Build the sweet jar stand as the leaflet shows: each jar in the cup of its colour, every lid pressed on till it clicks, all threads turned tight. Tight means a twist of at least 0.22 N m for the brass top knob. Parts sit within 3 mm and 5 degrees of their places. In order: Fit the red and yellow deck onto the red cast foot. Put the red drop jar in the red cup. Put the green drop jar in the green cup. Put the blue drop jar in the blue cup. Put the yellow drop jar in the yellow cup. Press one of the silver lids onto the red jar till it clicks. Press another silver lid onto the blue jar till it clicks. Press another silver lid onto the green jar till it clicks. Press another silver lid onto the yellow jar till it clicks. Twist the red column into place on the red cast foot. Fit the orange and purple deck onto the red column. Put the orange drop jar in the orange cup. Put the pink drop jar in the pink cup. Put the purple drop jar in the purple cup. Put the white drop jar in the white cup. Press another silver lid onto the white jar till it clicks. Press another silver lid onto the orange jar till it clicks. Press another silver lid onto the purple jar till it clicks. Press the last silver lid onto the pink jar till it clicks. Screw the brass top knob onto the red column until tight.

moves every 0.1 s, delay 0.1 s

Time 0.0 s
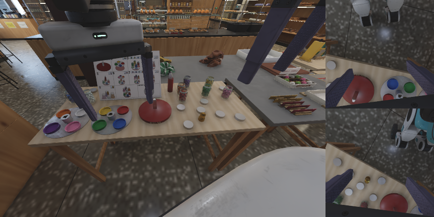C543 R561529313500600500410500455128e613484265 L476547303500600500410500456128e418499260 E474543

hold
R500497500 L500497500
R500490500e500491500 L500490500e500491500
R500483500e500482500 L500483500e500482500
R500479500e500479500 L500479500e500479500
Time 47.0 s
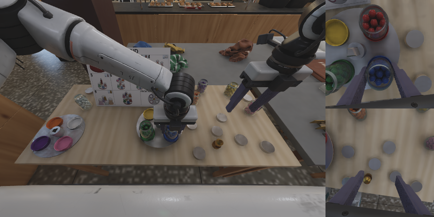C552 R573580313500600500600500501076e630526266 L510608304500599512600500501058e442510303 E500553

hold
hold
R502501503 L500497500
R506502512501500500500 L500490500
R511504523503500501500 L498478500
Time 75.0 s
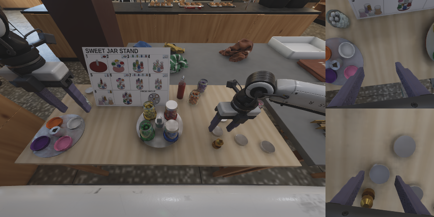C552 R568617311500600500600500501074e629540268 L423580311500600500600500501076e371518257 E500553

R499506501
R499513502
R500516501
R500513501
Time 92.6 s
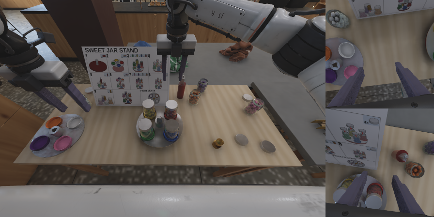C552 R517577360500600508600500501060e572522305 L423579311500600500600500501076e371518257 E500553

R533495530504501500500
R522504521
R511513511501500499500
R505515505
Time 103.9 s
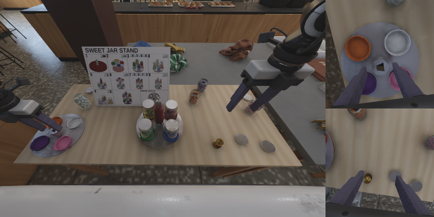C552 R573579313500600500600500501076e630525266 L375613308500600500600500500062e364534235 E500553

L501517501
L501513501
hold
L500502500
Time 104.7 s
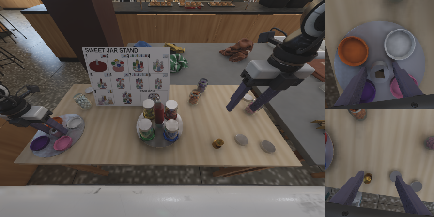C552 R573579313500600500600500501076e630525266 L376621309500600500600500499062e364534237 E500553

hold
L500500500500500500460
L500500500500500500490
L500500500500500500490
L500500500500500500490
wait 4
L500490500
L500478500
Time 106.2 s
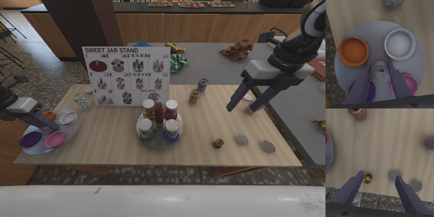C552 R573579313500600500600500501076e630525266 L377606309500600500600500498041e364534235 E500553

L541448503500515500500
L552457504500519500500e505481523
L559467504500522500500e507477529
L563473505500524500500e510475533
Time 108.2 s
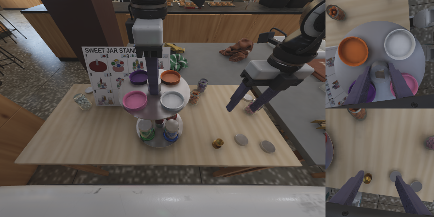C552 R572579313500600500600500501076e629525266 L496559317499600500499500400041e424497295 E500553

L502510501e500504502
L500502500500500500500
hold
hold
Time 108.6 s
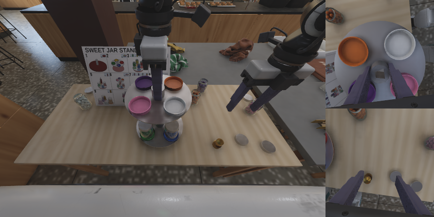C552 R573579313500600500600500501076e630525266 L498564317500600500497500400041e425499297 E500553

L500499500
L500501500
L500503500
L500503499
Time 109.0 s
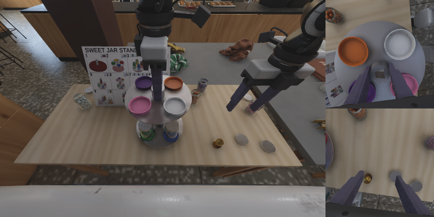C552 R573579313500600500600500501076e630525266 L498565317500600500497500400041e425500297 E500553

L499503499
L499504500
L500504500
L500503499
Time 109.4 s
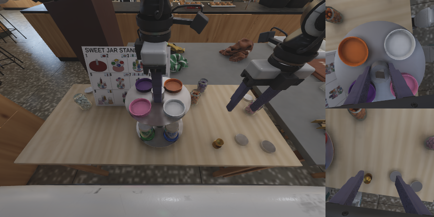C552 R573579313500600500600500501076e630525266 L497567317500600500497500400041e425501297 E500553

L500503499
L500504500
L500504500
L500504500
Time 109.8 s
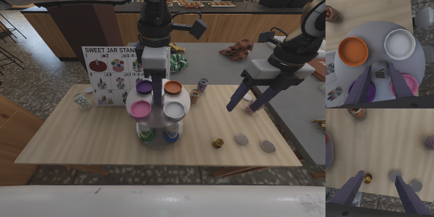C552 R573579313500600500600500501076e630525266 L497569317500600500497500400041e425502298 E500553

L500504500
L500504500
L500503500
L500501500
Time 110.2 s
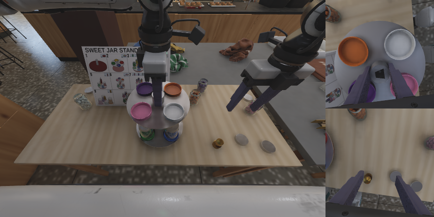C552 R573579313500600500600500501076e629525266 L497572317500600500497500400041e425503298 E500553

hold
L500499500
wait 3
L500506500
L500513500
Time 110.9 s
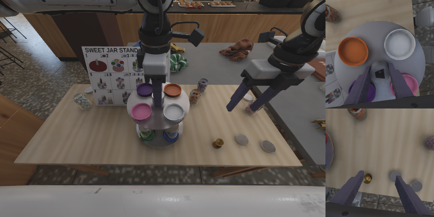C552 R573579313500600500600500501076e629525266 L497572317500600500497500400041e425503298 E500553

L500515500
L500512499
L500506499
L500501500
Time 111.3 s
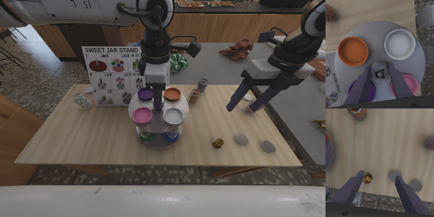C552 R573579313500600500600500501076e630525266 L497578317500600500497500400041e425506299 E500553

hold
hold
L500499500
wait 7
L500500500500500500515
hold
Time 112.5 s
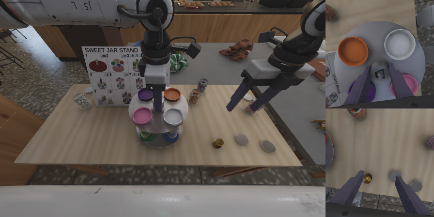C552 R573579313500600500600500501076e629525266 L497578317500600500497500400041e425506299 E500553

hold
hold
R499501502 L500498500
R494502509 L500492500
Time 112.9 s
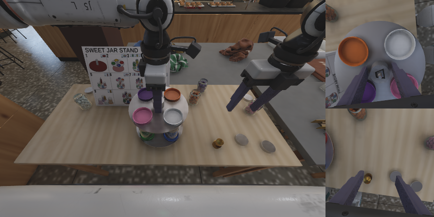C552 R572579313500600500600500501076e629525266 L497578317500600500497500400056e425506299 E500553

R489505518 L498485500500499500500
R482508531 L491478500500495500500
R476511543 L482476499500489500500
R470513551 L469484498500481500500
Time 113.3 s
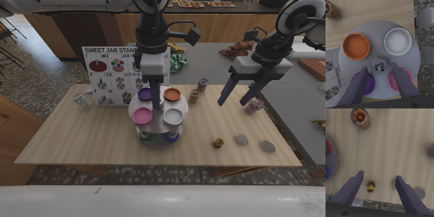C552 R566582323500600499600500501076e625525274 L495571317500600500503500400056e423503298 E500553

R467514555 L457493497500474500520
R467514556 L446500496499468500500
R469515554 L439503496499463500500e450501472
R475518544502500500500 L437504495500461500500e452502467
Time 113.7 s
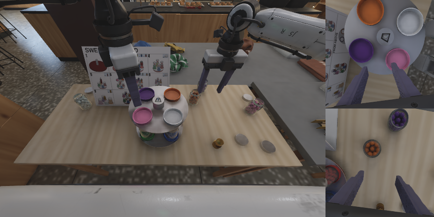C552 R552588347500600498600500501076e607526292 L475568315500600500544500410058e407502291 E500553

R483520531 L437504495500461501500e453507464
R491521518 L437504495499461501500e457512463
R497519508 L438504496499462501500e461515462
R499510502 L440504496500464501500e467517463
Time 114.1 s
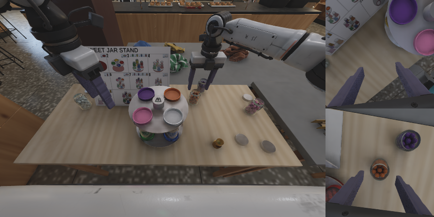C552 R546597358500600499600500501076e593530300 L447570313501600500587499451076e386505275 E500553

R500502500 L445505496500467501500e473517466
R500500500 L456511497499473501500
L469516498499481501500
L483518500500490501500
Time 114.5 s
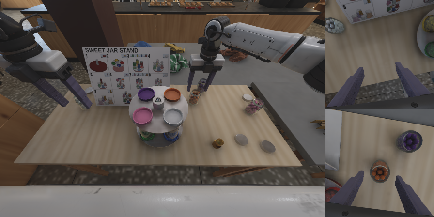C552 R546598359500600500600500501076e593531300 L426574312501600500600499495076e373513260 E500553

L493516500
L498509500500499501500
L500503500500500501500
hold
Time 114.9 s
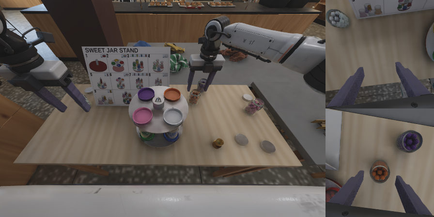C552 R546599359500600500600500501076e593531300 L422579311500600500600500501076e371517257 E500553

hold
R500510500
R500520501
R500528501
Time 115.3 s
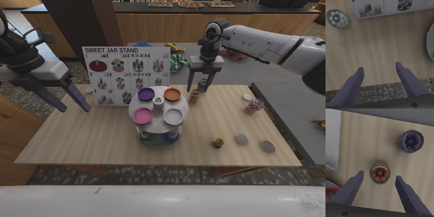C552 R546602359500600500600500501076e593532300 L422579311500600500600500501076e371516257 E500553

R500531501
R500529500
R500522500
R500512501
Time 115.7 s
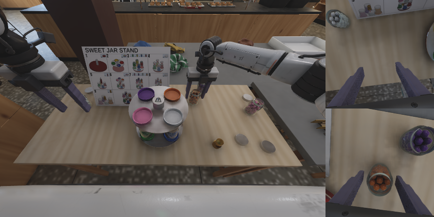C552 R546614359500600500600500501076e592538300 L422579311500600500600500501076e371516257 E500553

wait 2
R500500500500500500460
R500500500500500500460
R500500500500500500460
hold
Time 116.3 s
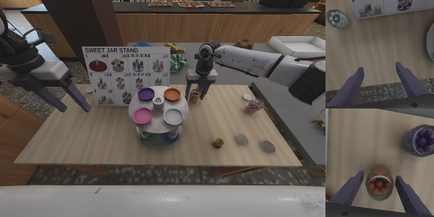C552 R546616359500600500600500501076e592540300 L422579311500600500600500501076e371516257 E500553

hold
R500500500500500500460
R500499500500500500490
R500499500500500500490
R500499500500500500490
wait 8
R500490500
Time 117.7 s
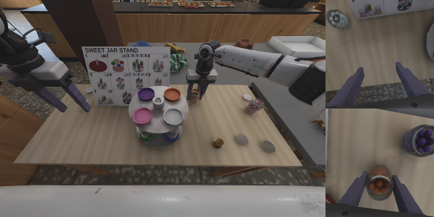C552 R546616359500600500600500501057e592540300 L422579311500600500600500501076e371516257 E500553

R500480500
R499467499
R498456498e502477499 Le500500500
R495446496e500472499
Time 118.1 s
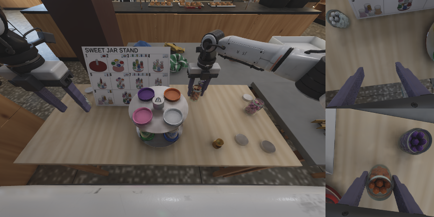C552 R545605359500600500600500501057e592536300 L422579311500600500600500501076e371516257 E500553

R491442492e497470499
R484442487e495473499
R478444482e492474499
R471450476
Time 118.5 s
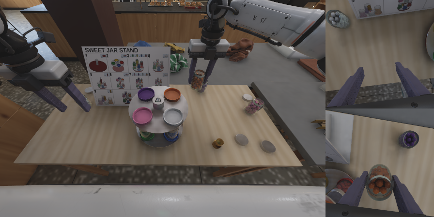C552 R540580354500600500600500501057e592524300 L422579311500600500600500501076e371517257 E500553

R466456472
R462463468
R460470467
R463479469e483478498
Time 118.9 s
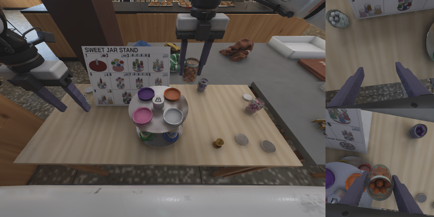C552 R523560340501600500600499501057e584511300 L422579311500600500600500501076e371516257 E500553

R468489473e486480497
R476504480 L500500500
R484516487
R492520494
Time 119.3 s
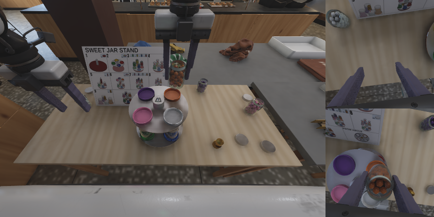C552 R512560331501600500600499501057e579507300 L423579312500600500600500501076e371516257 E500553

R496517497500500501500
R499510499
hold
hold
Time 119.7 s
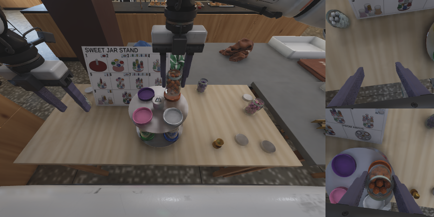C552 R511566330500600500600500501057e579510301 L422579311500600500600500501076e371516257 E500553

hold
R500505500
R500511501
R500514501
R500512500
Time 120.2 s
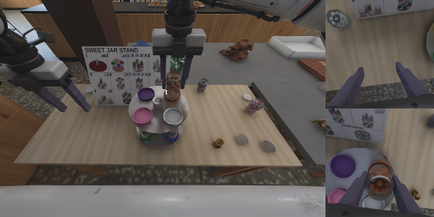C552 R511569330500600500600500501057e580511301 L422579311500600500600500501076e371516257 E500553

hold
R500501500
R500500500
hold
R500501500500500500515
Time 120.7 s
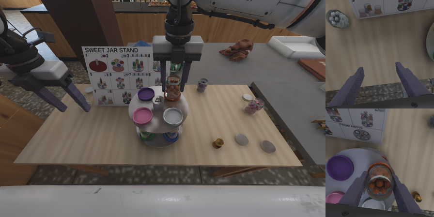C552 R511572330500600500600500501057e580513302 L422579311500600500600500501076e371516257 E500553

hold
hold
hold
R500500500
hold
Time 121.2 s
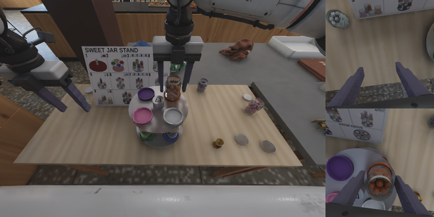C552 R511572330500600500600500501072e580513302 L422579311500600500600500501076e371516257 E500553

R500498500
R500491500
R500481500
R502468500
R504458500500500500506
